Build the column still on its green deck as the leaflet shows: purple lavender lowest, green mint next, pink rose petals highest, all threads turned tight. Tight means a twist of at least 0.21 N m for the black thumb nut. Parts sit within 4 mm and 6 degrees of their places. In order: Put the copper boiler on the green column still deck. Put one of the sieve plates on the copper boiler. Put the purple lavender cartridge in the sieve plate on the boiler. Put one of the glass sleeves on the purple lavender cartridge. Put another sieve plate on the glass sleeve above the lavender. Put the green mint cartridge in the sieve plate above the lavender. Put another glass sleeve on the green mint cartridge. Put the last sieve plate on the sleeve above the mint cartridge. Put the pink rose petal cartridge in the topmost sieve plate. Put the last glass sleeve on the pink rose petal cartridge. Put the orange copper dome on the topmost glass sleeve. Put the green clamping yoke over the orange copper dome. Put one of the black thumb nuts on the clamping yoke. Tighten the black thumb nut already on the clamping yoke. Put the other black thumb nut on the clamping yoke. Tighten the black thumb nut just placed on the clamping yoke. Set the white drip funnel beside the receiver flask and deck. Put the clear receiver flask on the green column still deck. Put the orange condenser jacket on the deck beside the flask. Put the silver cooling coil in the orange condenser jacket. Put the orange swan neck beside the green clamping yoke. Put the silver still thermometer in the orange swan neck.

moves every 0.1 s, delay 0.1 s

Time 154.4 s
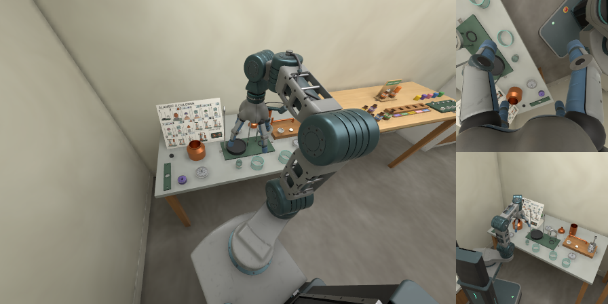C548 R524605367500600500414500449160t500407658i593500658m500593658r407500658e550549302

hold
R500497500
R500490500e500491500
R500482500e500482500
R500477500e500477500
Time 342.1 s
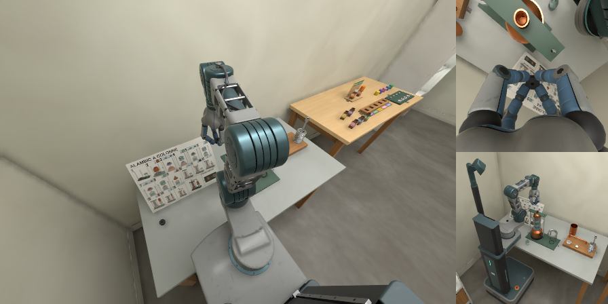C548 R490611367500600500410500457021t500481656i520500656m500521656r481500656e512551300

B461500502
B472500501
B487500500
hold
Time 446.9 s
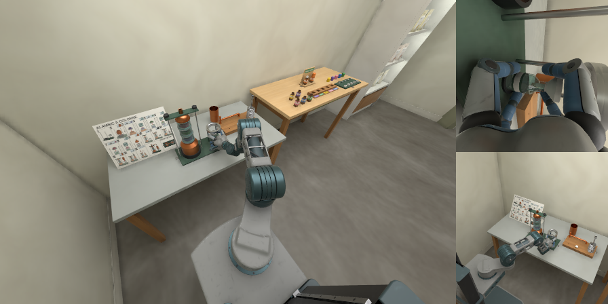C548 R476694458447532578546433558064t500458657i540500657m500540657r456500657e526609382

R519497474
R520497471
R519497472
R515497478
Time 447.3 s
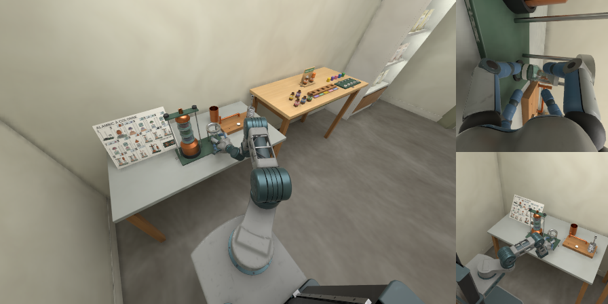C548 R483692448448533579546433558064t500458657i542500658m500542657r458500657e532607380

R508498489
hold
hold
hold
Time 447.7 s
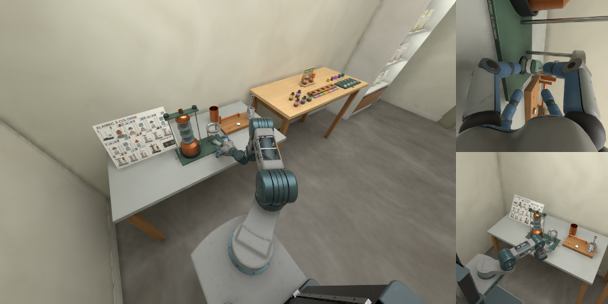C548 R487692442447532579546433558064t500458657i542500658m500542657r458500657e537607379

R499489494t500491500i509500500m500509500r492500500
R497476488t500479500i521500500m500521500r480500500
R495465481t500478500i523500500m500522500r478500500
R494458477500501500500m500516500
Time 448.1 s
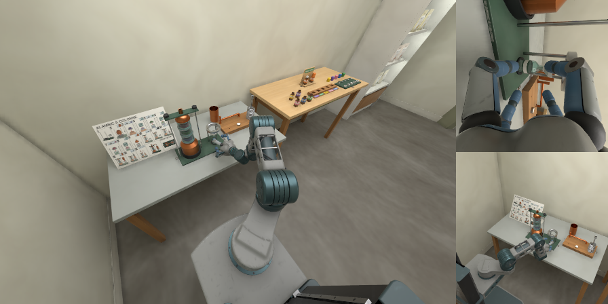C548 R486687440447532578546433559082t500449657i549500658m500550657r451500658e536602378

R494454474500506500500
R495453474500510500500
R500454477500510500500i501500500
R506456484501507500500
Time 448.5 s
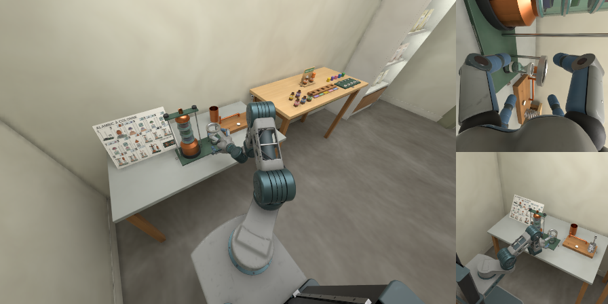C548 R484668429453533582550433555111t500435657i565500658m500565657r435500657e530581371

R514464496501502500500
R519476509500496500500
R521491521500492500500
R520503527500491500500
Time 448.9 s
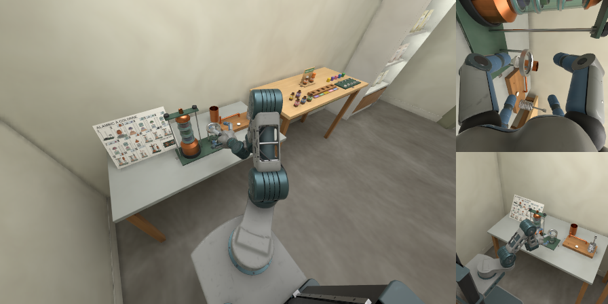C548 R490653427456533584552433553112t500435657i566500658m500565657r435500657e533567361

R513513522500493500500
R507517513500495501500
R503512505
hold
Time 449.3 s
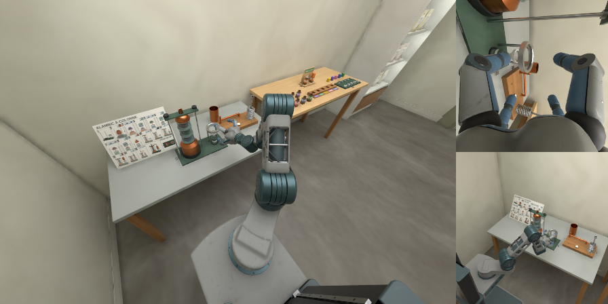C548 R495658436447533578546433559112t500435657i566500658m500565657r435500657e544575366

R500500500
hold
hold
hold
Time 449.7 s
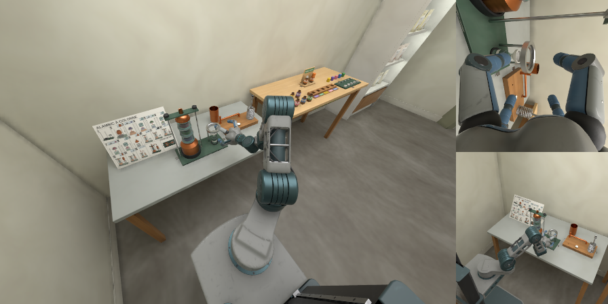C548 R495658436447532578546433559112t500435657i566500658m500565657r435500657e544575366

B502500497
B508500487
B517500473
R500501502 B525499460
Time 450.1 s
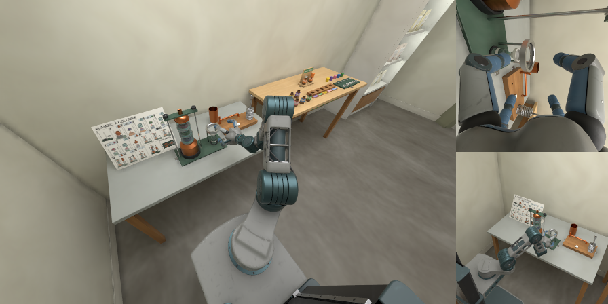C548 R495658436447532578546433559112t500435657i566500658m500565657r435500657e544575366

R501501502 B532498448
B537498440
B542497435
R500500500 B545497431
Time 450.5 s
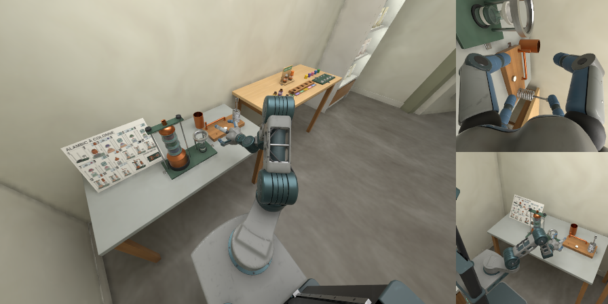C548 R496658436447532579546433559112t500435657i566500658m500565657r435500657e544575366

B545497429
B544497431
B542497434
B538498442
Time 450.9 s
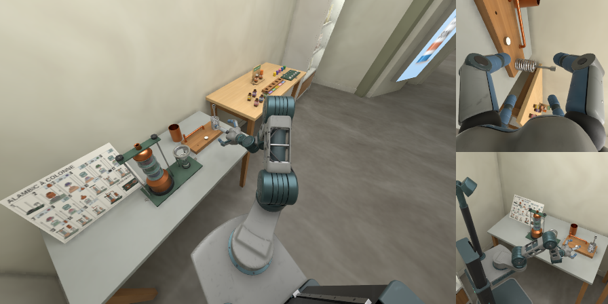C548 R496658436447532578546433559112t500435657i566500658m500565657r435500657e544575366

B533498451
B526499461
R499500499 B517499474
B508500488
